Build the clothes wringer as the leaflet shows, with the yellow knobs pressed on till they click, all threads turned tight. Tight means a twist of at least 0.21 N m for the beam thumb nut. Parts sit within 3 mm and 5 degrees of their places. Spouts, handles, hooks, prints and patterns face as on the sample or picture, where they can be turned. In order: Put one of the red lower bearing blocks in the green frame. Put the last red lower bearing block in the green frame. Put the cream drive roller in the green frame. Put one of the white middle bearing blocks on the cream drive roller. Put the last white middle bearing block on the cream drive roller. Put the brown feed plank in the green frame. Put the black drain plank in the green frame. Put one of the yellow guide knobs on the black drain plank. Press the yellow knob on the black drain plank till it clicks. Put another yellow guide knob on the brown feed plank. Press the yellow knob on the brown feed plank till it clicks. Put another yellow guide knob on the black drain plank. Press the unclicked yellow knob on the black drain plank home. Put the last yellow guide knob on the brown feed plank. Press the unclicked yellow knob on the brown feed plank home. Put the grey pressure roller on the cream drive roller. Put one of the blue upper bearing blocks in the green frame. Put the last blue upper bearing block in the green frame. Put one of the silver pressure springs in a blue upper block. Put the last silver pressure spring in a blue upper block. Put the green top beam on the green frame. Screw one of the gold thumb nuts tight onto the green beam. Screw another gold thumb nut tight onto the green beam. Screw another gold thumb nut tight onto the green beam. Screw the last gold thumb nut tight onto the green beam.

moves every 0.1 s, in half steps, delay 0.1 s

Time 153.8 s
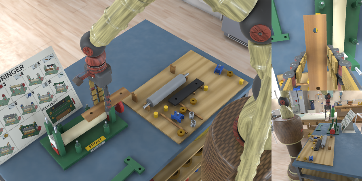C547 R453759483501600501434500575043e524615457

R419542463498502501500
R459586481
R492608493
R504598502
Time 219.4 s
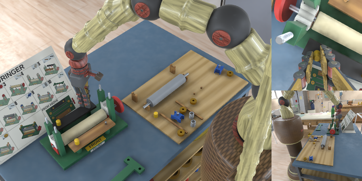C547 R434790515500600500466500406015e504650478

R503508500
R503498500
R504486499
R504478499
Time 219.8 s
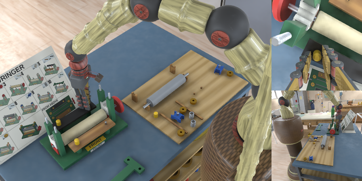C547 R434792515500600500466500406025e503651478

R503472500
R503474500
R502480496
R501488492
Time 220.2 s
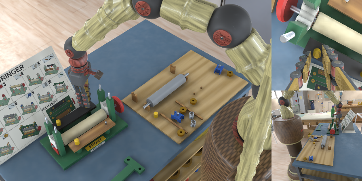C547 R434787515500600500466500406025e504648478

hold
hold
hold
R504496499500500500475
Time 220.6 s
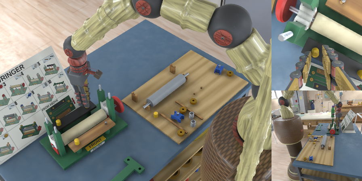C547 R434786514500600500466500406025e504647477

hold
hold
hold
hold
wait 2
